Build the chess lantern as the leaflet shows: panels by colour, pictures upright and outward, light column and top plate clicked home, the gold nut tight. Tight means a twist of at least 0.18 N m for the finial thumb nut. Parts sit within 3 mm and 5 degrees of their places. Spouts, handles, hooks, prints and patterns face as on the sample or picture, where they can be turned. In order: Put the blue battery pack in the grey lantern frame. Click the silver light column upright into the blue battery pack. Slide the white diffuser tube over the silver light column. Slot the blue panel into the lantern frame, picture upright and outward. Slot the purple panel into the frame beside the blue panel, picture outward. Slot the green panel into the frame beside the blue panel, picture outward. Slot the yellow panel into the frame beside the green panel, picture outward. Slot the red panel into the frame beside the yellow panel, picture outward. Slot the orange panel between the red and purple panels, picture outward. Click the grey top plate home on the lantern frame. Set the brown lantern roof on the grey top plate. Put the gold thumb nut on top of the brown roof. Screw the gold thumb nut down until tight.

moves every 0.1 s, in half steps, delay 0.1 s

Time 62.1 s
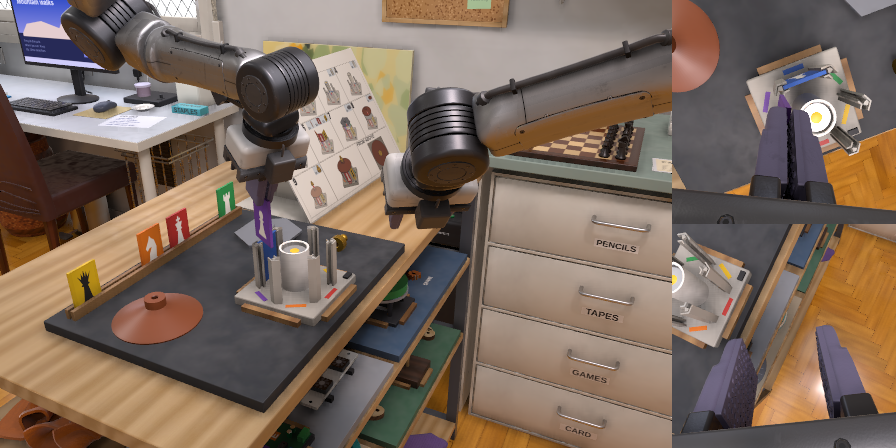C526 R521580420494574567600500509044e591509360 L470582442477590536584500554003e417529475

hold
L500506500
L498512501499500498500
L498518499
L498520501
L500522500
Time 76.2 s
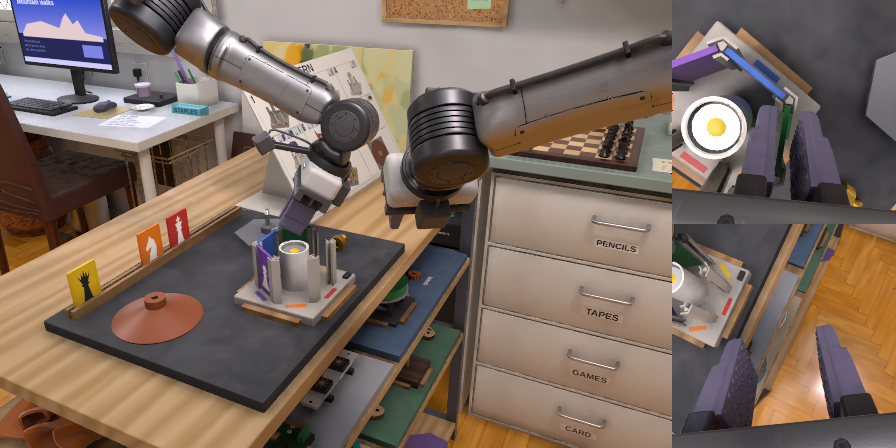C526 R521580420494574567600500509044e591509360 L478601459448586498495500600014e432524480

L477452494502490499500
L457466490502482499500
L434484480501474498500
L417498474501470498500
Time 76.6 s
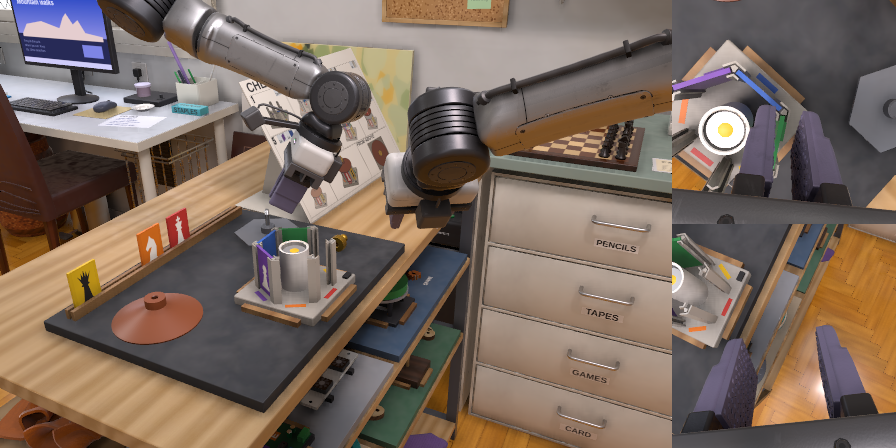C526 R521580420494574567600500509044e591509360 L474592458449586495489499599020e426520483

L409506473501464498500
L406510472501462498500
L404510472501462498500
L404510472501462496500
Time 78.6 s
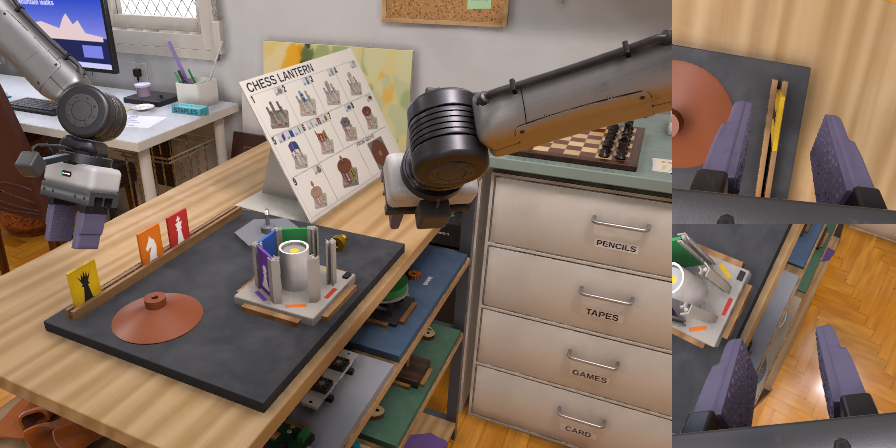C526 R521580420494574567600500509044e591509360 L403598438479590463412499547044e360496473

L500502500500500500472
L500508500
L499518498499500498500
L501530498
L499538498
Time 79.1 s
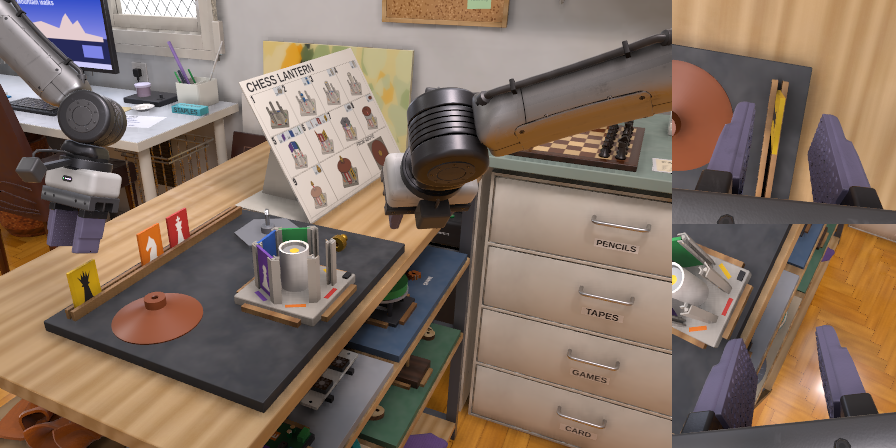C526 R521580420494574567600500509044e591509360 L403601438480591462412500547031e361499472

L499536498500498500500
L499528498
L500518500
hold
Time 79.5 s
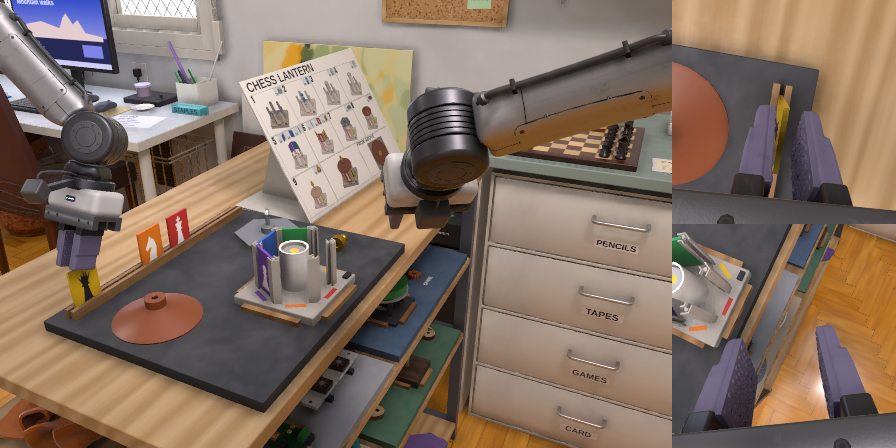C526 R521580420494574567600500509044e591509360 L403607437480590462411500546016e362502471

hold
L500500500
L500502500502500499484
hold
hold
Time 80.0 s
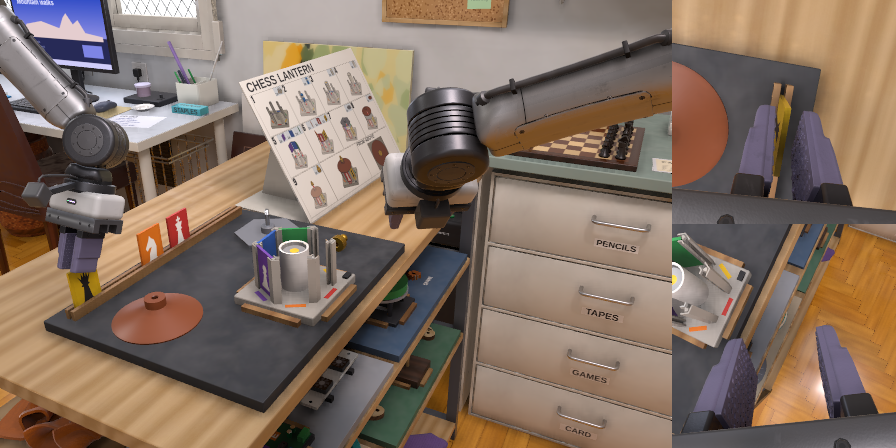C526 R521580420494574567600500509044e591509360 L403608437481591463411500546016e363503471

hold
hold
hold
hold
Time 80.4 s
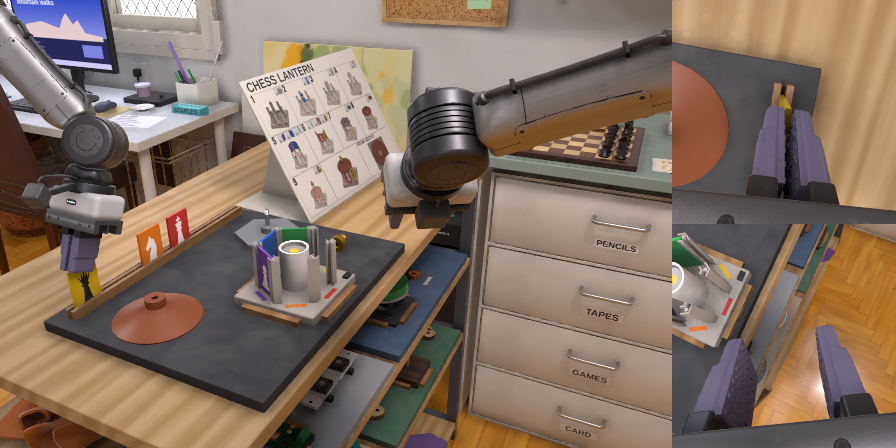C526 R521580420494574567600500509044e591509360 L403608437481591463411500546004e363503471

hold
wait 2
L500490500
L500476500
L501456502
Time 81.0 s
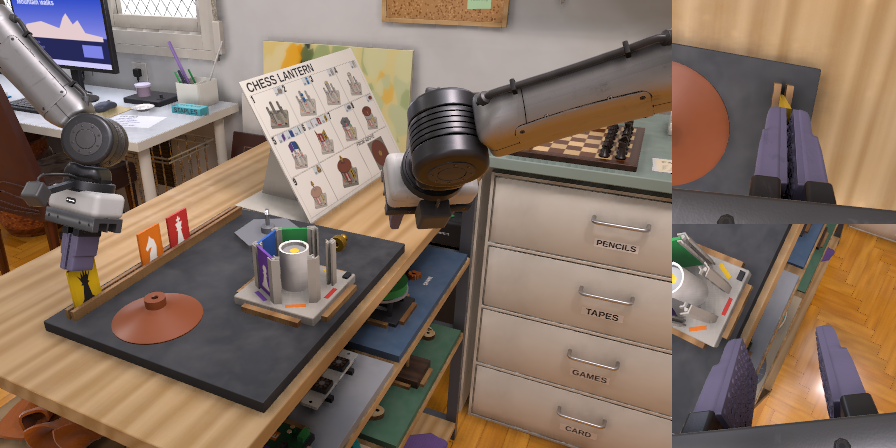C526 R521580420494574567600500509044e591509360 L403607437481591463411500546003e362503471

L507440502498498501500
L525438505498492501500
L548446509500484500500
L576460511499474498500
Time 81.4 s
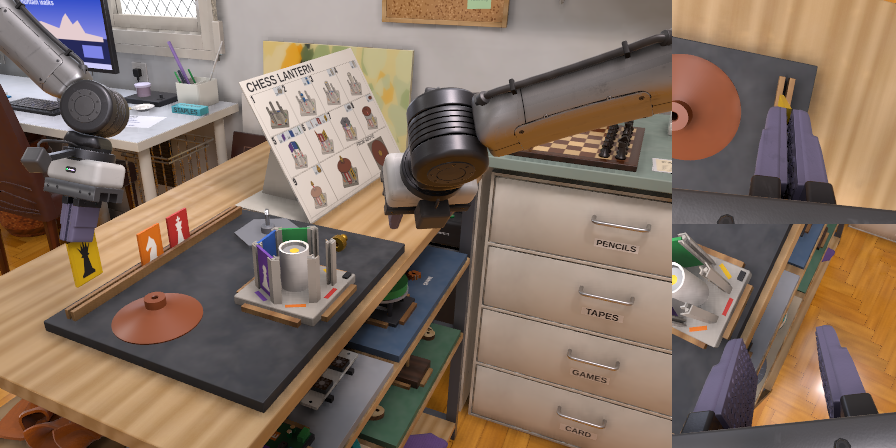C526 R521580420494574567600500509044e591509360 L408594438483591462409500541003e360496473

L594470514500468500500
L607476516500464500500e537530518
L614476518500462500500
L614476518500462500500
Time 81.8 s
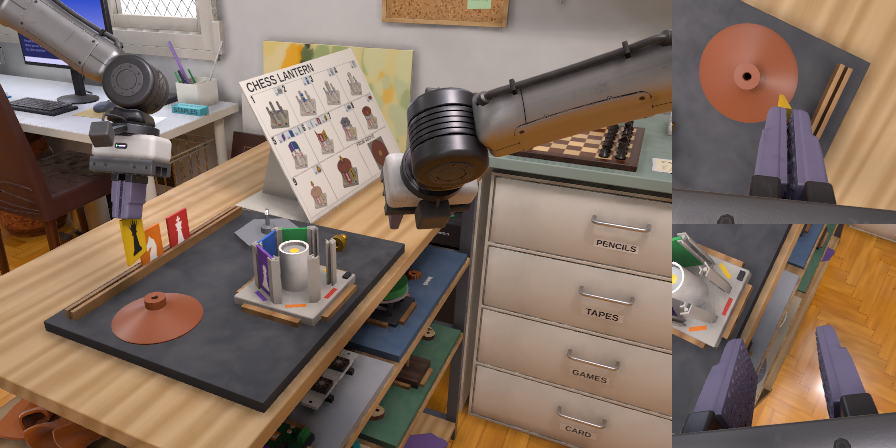C526 R521580420494574567600500509044e591509360 L427589441492591459402500521003e364499475

L612478519500462500500
L612480519499462498500
L614480520499460498500
L614482518500460500500
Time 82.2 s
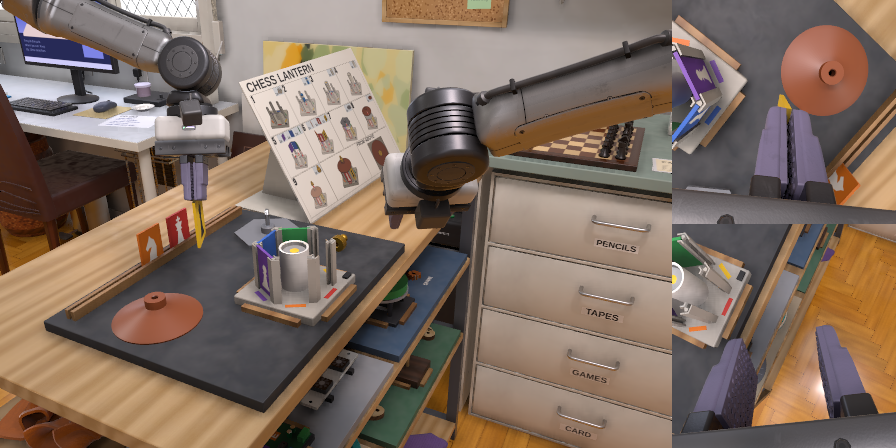C526 R521580420494574567600500509044e591509360 L450584445503591458400500493003e374508478

L613486521500462500500
L612492519500462500500
L608498520502462499500e571538502
L597502517502466499500
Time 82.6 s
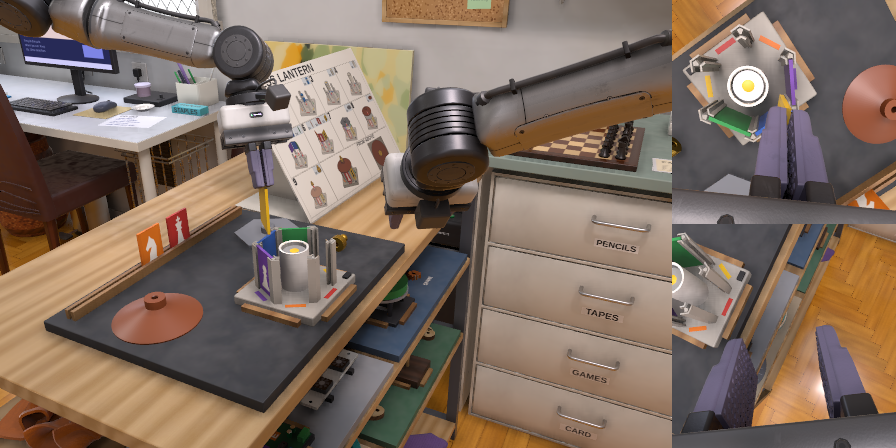C526 R521580420494574567600500509044e591509360 L474581449514591460406500465003e387517478

L582504515499472498500
L560504511500480500500
L542502508502486499500
L525500505502492499500
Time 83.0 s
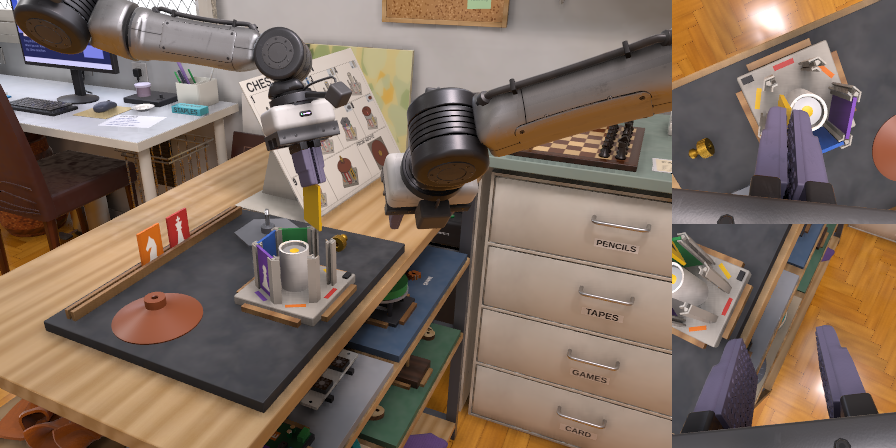C526 R521580420494574567600500509044e591509360 L490582451522591464414500449003e400523478

L511500503500496500500
L502500501500498500500
hold
hold
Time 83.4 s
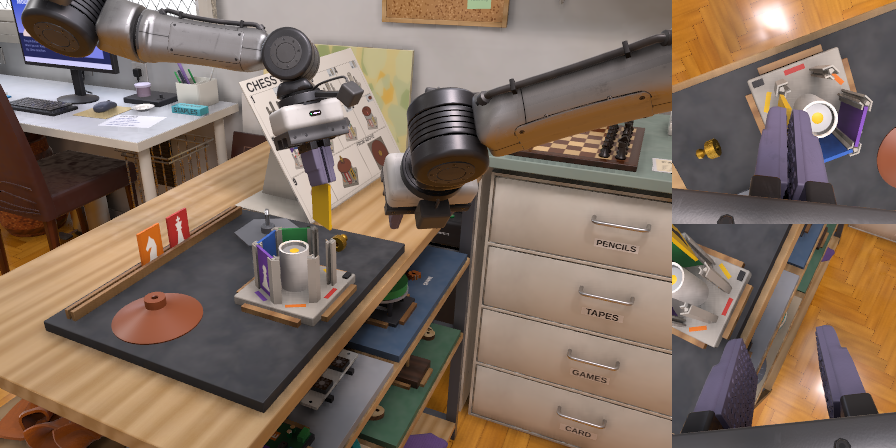C526 R521580420494574567600500509044e591509360 L492582452523591465416500446003e402524477

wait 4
L500506500
L500512500
L500518500
L498520501
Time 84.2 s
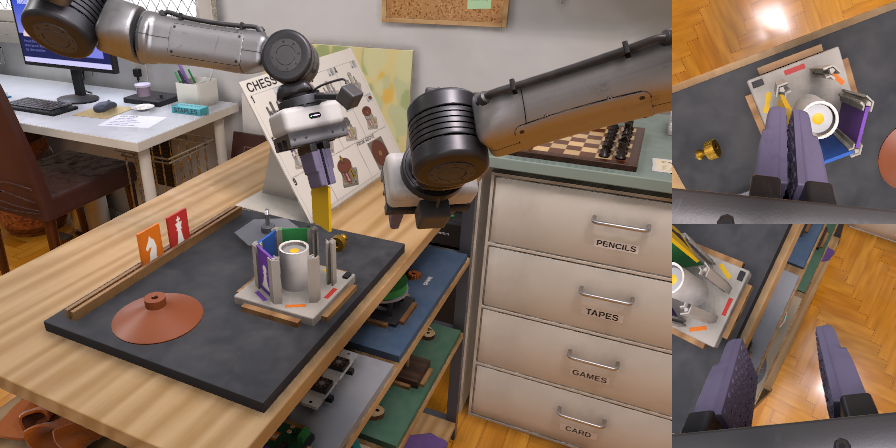C526 R521580420494574567600500509044e591509360 L492583452523591465416500446003e402525477

L498522501
L499526498
L501538498
L500550500
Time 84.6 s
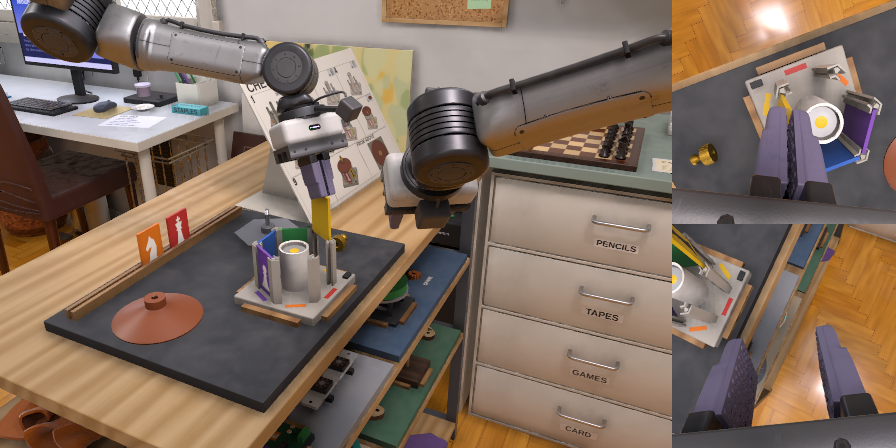C526 R521580420494574567600500509044e591509360 L492588452523591465416500446003e402526476

L500556500
L500554500
L500544500
L500530500e507504496
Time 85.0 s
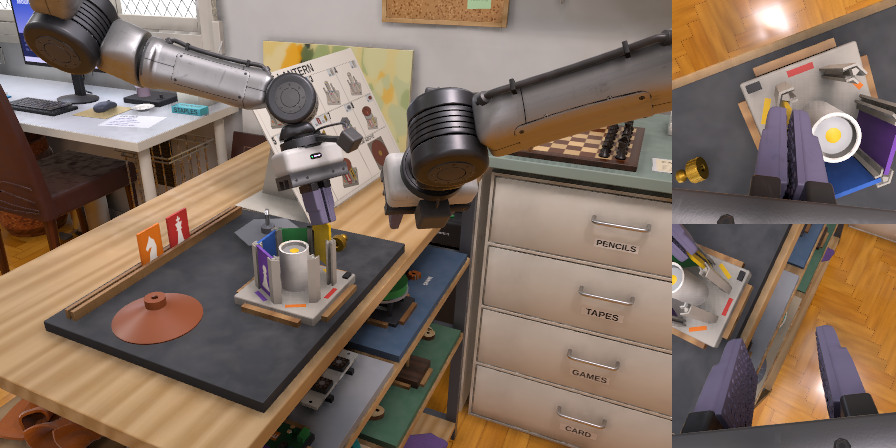C526 R521580420494574567600500509044e591509360 L492599452523591465416500446003e405530472

L500518500
L501508502498500501511
hold
L500500500
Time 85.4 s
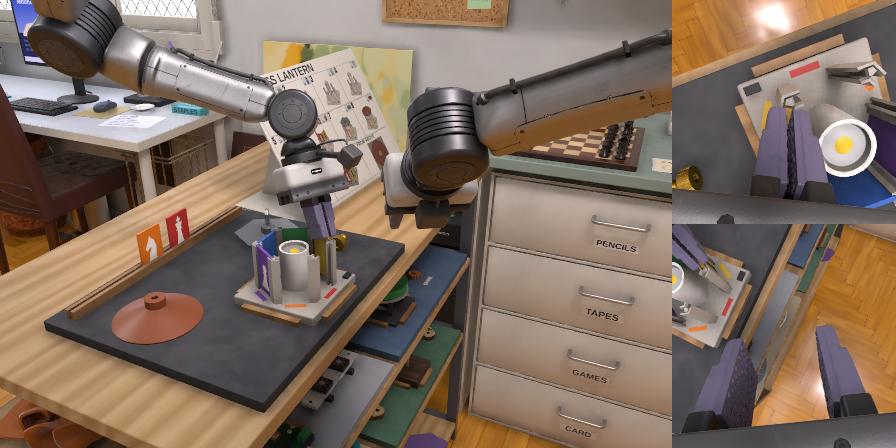C526 R521580420494574567600500509044e591509360 L492604452523591464416500446003e406531471

hold
hold
hold
hold
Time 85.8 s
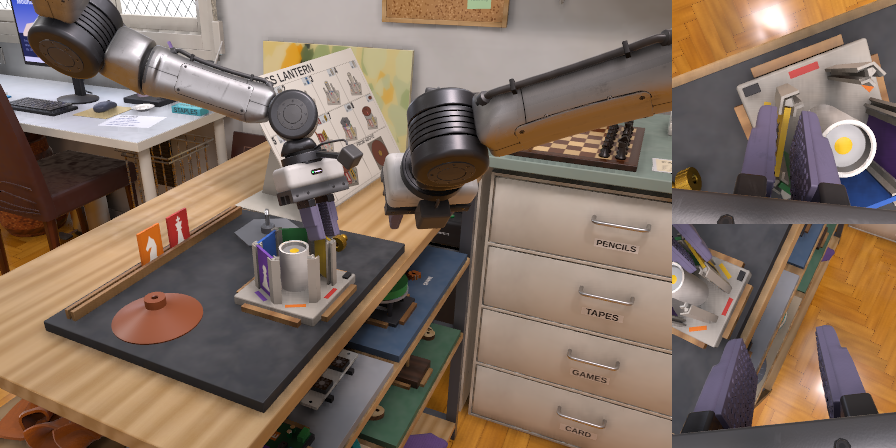C526 R521580420494574567600500509044e591509360 L492604452523591464416500446014e406531471

hold
hold
L500490500
L500478500
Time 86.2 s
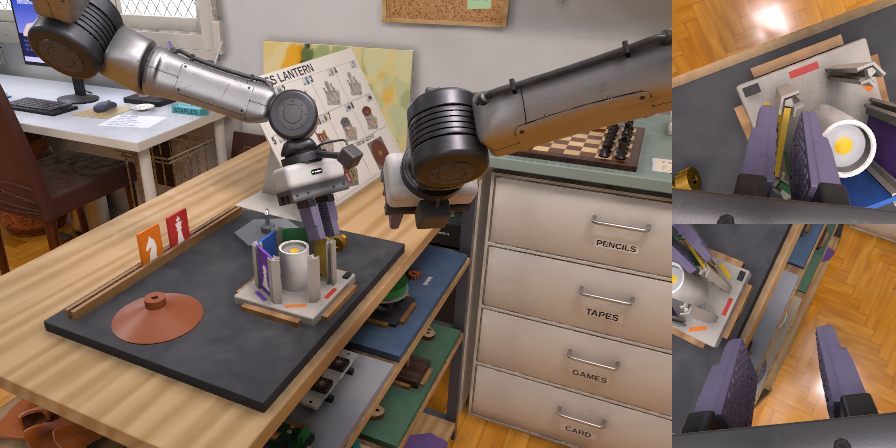C526 R521580420494574567600500509044e591509360 L492604452523591464416500446014e406531471

L499458502
L495446504500502500530
L482450510500508500500
L463464517500518500500
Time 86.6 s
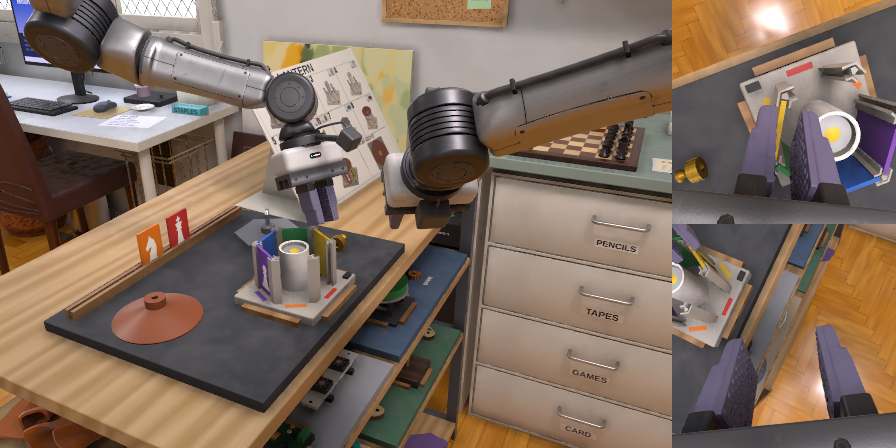C526 R521580420494574567600500509044e591509360 L492596452523591464416500446014e404528474

L445484525500526500500
L432498531500532500500
L423506535500536500500
L418508539500538500500
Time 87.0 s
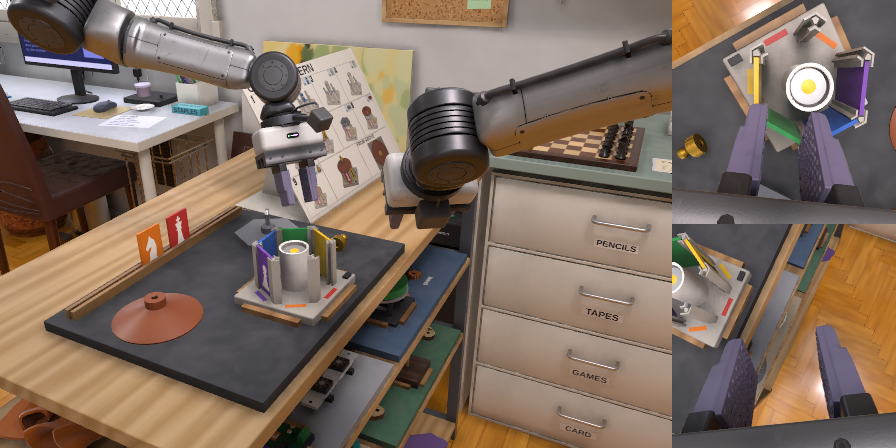C526 R521580420494574567600500509044e591509360 L481591457516591461408500461030e397522478

L415510538500540500500
L415510538498540501500e467464516
L418510539498540501500
L418510541500540500500
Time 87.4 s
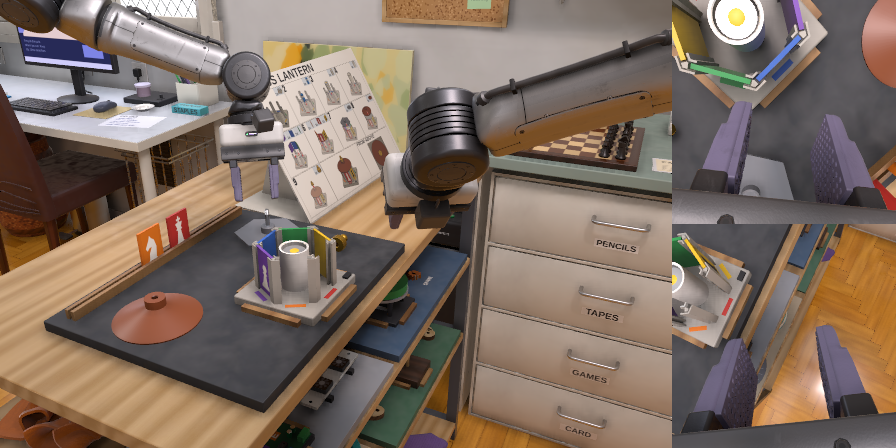C526 R521580420494574567600500509044e591509360 L464593465505591458401500489044e389515481

L416512540500540500500
L417512537500538500500
L420510538501538502500
L422508538501538502500
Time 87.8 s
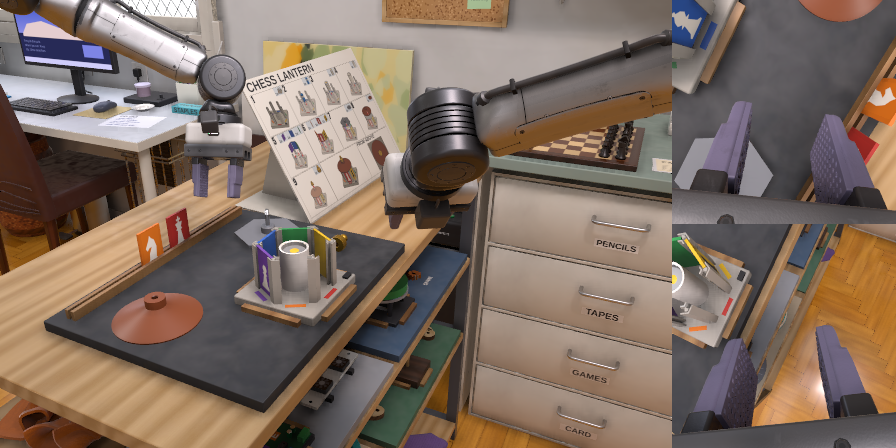C526 R521580420494574567600500509044e591509360 L447595473493590458401501517044e382509482

L431508533500534500500
L441508528500528500500
L456506521500520500500
L469504515500514500500
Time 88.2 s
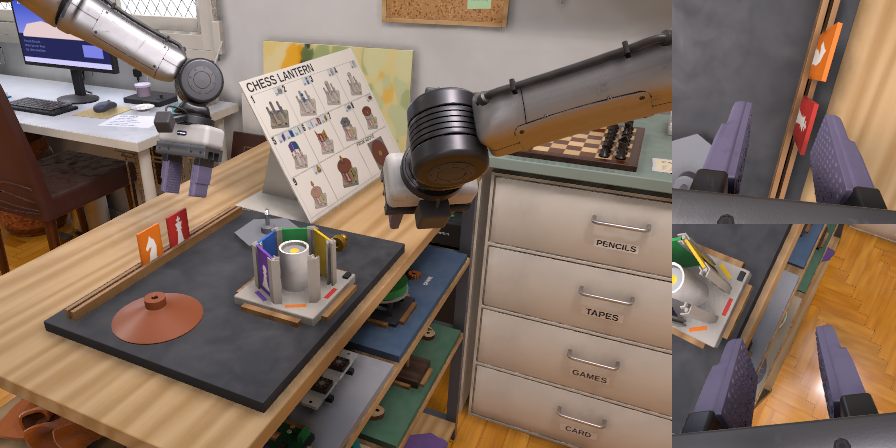C526 R521580420494574567600500509044e591509360 L432597481483590461408500540044e378505482

L482502510500508500500
L491502505
L498500501500502500500
L500500500
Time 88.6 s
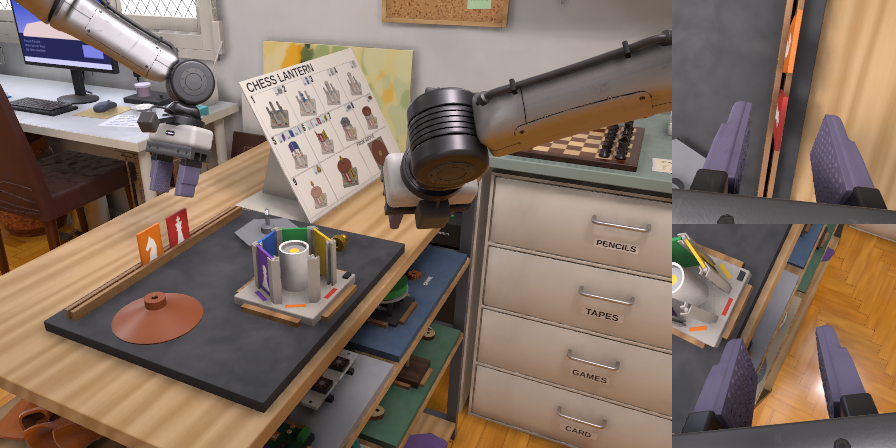C526 R521580420494574567600500509044e591509360 L427598483480590462412500547044e377504482

hold
hold
L500508500500500500472
L499518498502498499500
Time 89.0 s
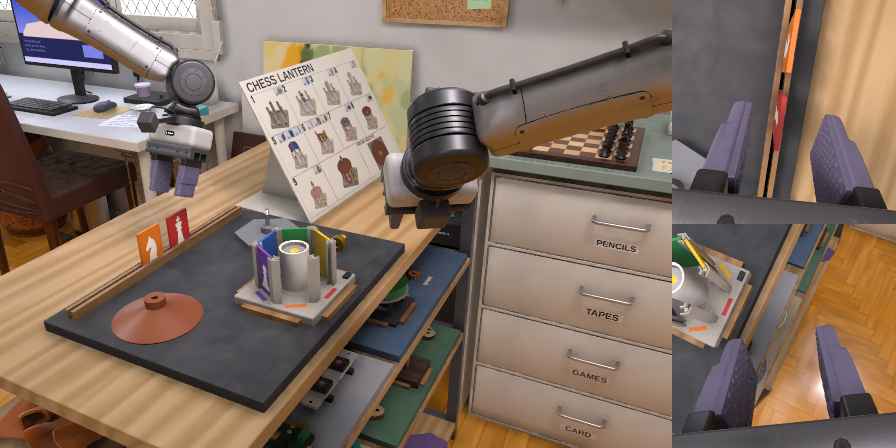C526 R521580420494574567600500509044e591509360 L427598483480590462412500547044e377504482

L499530498
L498538499
L499536498
L499528498
